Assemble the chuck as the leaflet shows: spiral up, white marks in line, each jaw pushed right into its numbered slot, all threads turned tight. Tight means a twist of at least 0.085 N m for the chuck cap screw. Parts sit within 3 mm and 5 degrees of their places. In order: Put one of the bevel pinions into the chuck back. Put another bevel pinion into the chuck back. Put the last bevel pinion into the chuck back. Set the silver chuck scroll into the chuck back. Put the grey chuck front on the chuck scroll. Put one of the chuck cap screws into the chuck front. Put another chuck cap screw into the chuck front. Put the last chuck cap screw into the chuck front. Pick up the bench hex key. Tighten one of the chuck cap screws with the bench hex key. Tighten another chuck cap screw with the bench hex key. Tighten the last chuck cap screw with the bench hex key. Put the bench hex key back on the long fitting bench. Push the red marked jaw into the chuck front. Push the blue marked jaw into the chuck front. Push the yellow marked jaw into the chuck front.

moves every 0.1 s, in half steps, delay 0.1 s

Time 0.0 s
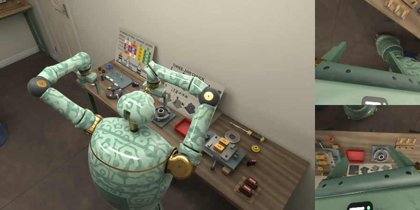C544 R491717477500600500413500549110e552674439 L393728520499600501588501452110e362666455

hold
B500500494
B501499480
R502500499 L502498499 B502498463
B503497449
B504496442
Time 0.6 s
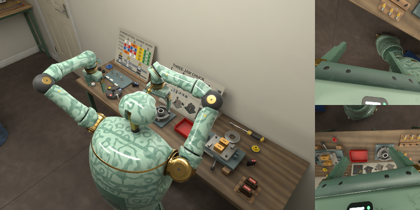C544 R500717474500600500418500557110e557674429 L407728526499600501582501443110e369666465

B504496442
R499498498 L499500498 B503497449
B502498463
B501499481
hold
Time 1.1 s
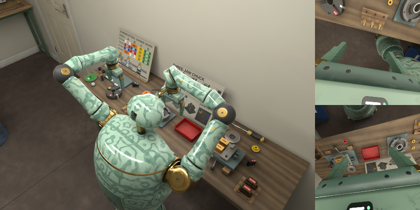C544 R514717466500600500428500570110e563674413 L431728533499600501572501431110e384666479

hold
hold
hold
hold
L497502499
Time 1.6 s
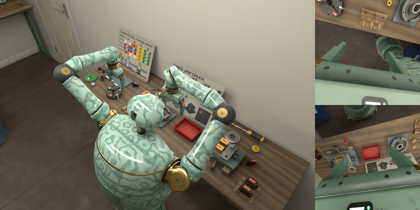C544 R514717466500600500428500570110e563674413 L431728533499600501572501431110e383666479

L489510504499498498500e485516506
L475522509498494496500e469538515
L467538516497492495500e456560524
L468556520495494496500e450580534
L474572523495494498500e454596546
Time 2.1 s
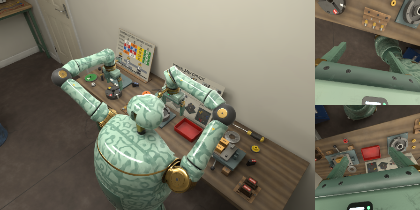C544 R514717466500600500428500570110e563674413 L424737536503600498575497434110e374679484

L489580526e464608554
L510582526498500501500e479612562
L529578528501504502500e499602564
L540566526504508503500e512590559
L545550523505508504500e524574555
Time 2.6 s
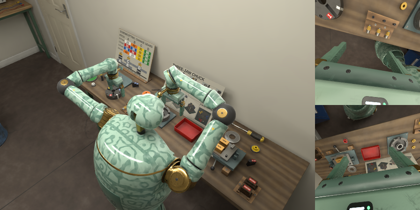C544 R514717466500600500428500570110e563673413 L427757543503600496575496434110e370702497

L540534519506508503500e523554542
L529522511506506503500e517536527
L515508506e509514513
L504500500
hold
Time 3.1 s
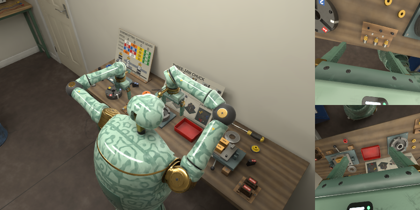C544 R514717466500600500428500570110e563674413 L434764547500600500572500431110e375715507

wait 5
L499498498
hold
hold
R520508478500508500500 L497526499500500500460
R542518452500516500500 L496554500500500500460
R564526430500524500500 L496576500500500500460
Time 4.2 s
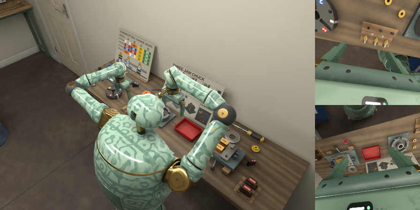C544 R515718465500600500430500571110e565674412 L434766547500600500572500431103e375715506

R576530417500528500500 L494588501500500500462
R580532413498530501500 L496578500
R580532413497530499500 L497554499502500499500
R581534410499532498500 L497526499
R581534410499532498500 L499506498
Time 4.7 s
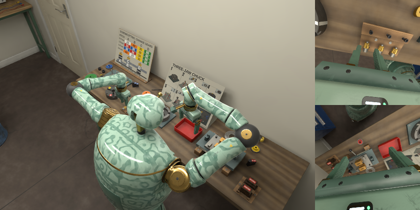C544 R538727441500600501453499588110e586684383 L433787547500600500572500431034e375716507

R581534410497530499500
R582532412497530499500
R580532413497530499500
R580532413499530498500
R580532413499532498500
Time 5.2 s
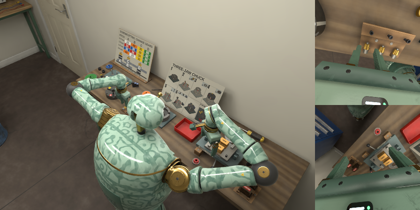C544 R560737417500600500480500598110e591698349 L433787547500600500572500431034e375716507

R581532414499532498500
R581532414499530498500
R577530419497528499500
R562524434497524499500
R545518453499518498500
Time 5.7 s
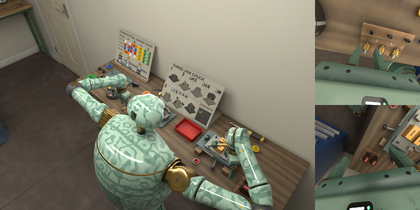C544 R581745394499600501508500600110e583715324 L433787547500600500572500431034e375716507

R525508475
R509502491
hold
hold
L499518503500496500500
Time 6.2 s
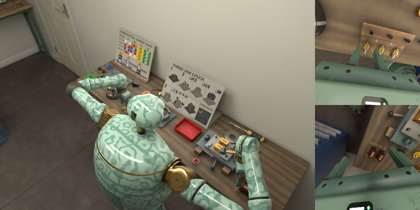C544 R586747390500600500514500599110e581718321 L433787547500600500572500431034e375716507

L501536506500494500500
L502542504
L501536502
L500522500
L500508500
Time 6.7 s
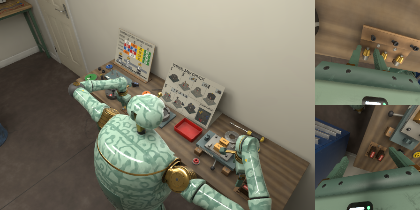C544 R586747390500600500514500599110e581718321 L433796548500600500574500433034e377719509

hold
hold
L499498498500500500476
hold
hold
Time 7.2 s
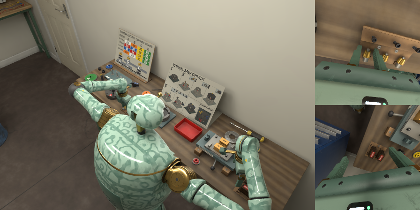C544 R586747390500600500514500599110e581718321 L433796548500600500574500433018e377719509

L500500500
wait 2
L500470500
L505442497
L532436483
L564446467
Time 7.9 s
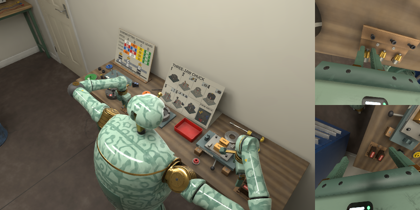C544 R585747390500600500514500599110e581718321 L434788547500600500574500433017e376718508

L589464458
L601480451498502501500
L605486449e567552552
L605486449499502498500e580548550
L605486449e590542547
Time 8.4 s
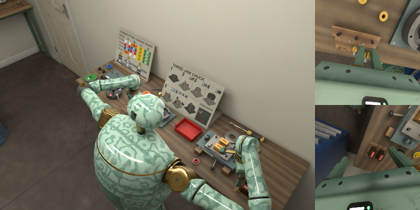C544 R586747390500600500514500599110e581718321 L460781535500600500573500432017e392730521

L602488449
L601486451500502500500
L595488452
L570502466
L543514479
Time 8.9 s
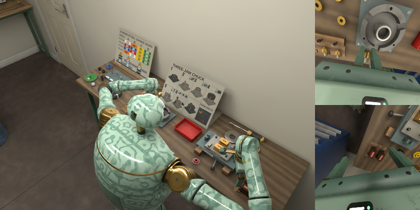C544 R586747390500600500514500599110e581718321 L487778522499600500572500431017e418736529

L518512490
hold
hold
L499516503500502500500
L500532504
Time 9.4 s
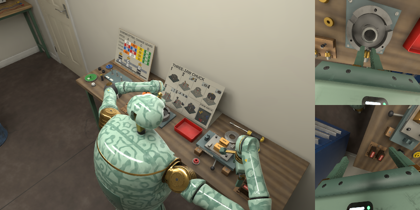C544 R586747390500600500514500599110e581718321 L491780520500600500572500431017e421738529

L499524503
hold
hold
hold
L500500500
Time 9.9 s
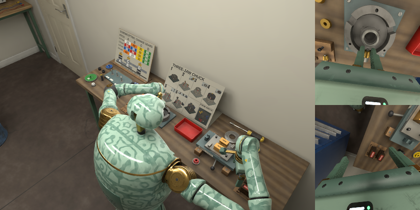C544 R586747389500600500514500599110e581718321 L491785521500600500572500430017e420740529

L501502502
L500504500
L500504500
L499508498
L499512498
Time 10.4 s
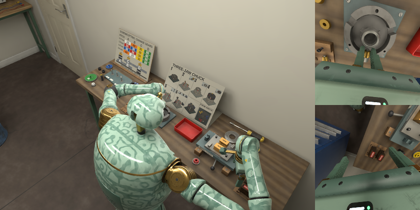C544 R586747390500600500514500599110e581718321 L491786521500600500572500430017e420741529

L499518498
L498526496
L498532496
L498534496
L498536496
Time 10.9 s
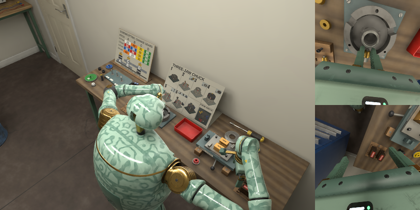C544 R585747389500600500514500599110e581718321 L491786521501600503572501430017e420741528

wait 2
L498524496
L498512496
L499502498
L499492498
L499490498
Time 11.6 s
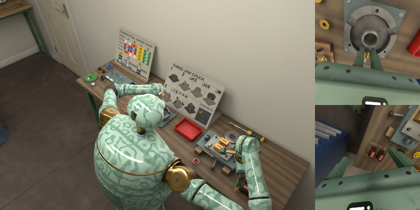C544 R586747390500600500514500599110e581718321 L491786521500600500572500430017e420741529

hold
hold
hold
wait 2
L500502500
L500504500
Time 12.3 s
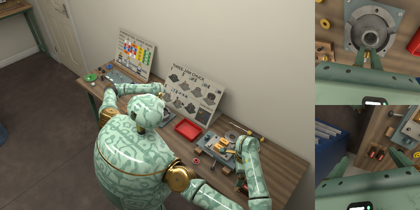C544 R586747389500600500514500599110e581718321 L491785521500600500572500430017e420740529

L499508498
L499512498
L499518498
L499520498e497520495
L500516500
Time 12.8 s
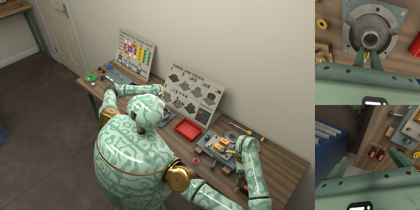C544 R586747390500600500514500599110e581718321 L491789521500600500571500430017e420743528

L500510500
L499504498
hold
hold
hold
L500500500500500500510
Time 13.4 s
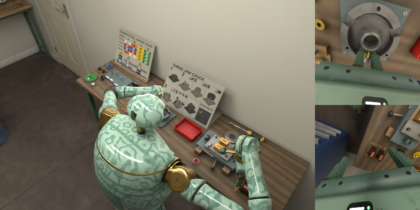C544 R586747390500600500514500599110e581718321 L491791521500600500571500430017e420744528

L500500500500500500505
hold
hold
L499484498
L497454499
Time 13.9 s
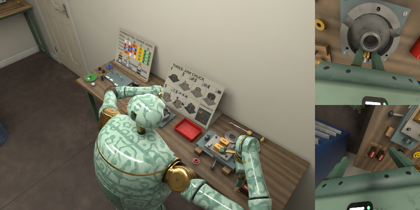C544 R586747390500600500514500599110e581718321 L491790521500600500571500430022e420744528

L479442507
L447450520
L417472532500500500512
L398496538
L390510540500498500500
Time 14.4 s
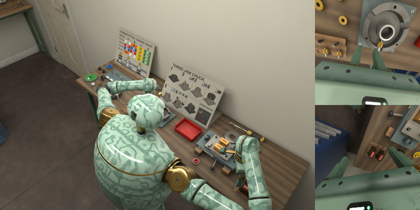C544 R586747390500600500514500599110e581718321 L478779526500600500572500430034e410736527

L387514539
L388514541
L390514540
L409518534500498500500
L444528522
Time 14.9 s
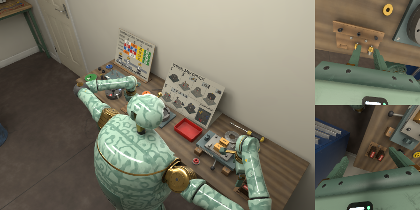C544 R585747389500600500514500599110e581718321 L446784538501600500573499431034e379721511

L474528510
L490514503
hold
hold
hold
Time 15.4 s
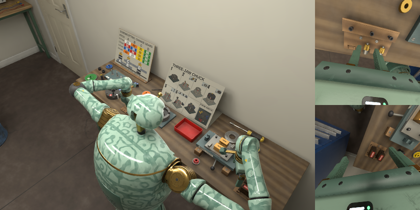C544 R586747389500600500514500599110e581718321 L442788539500600500573500431034e378719510

L501518502
L501536502501498502500
L501538502
L500532500
L499520498
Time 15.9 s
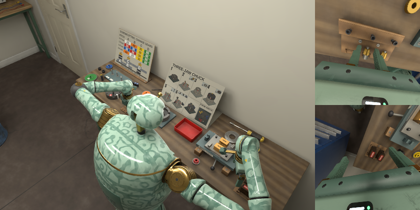C544 R586747390500600500514500599110e581718321 L442795539499600500573501432034e379721511

hold
L500502500
L500500500500500500476
hold
hold
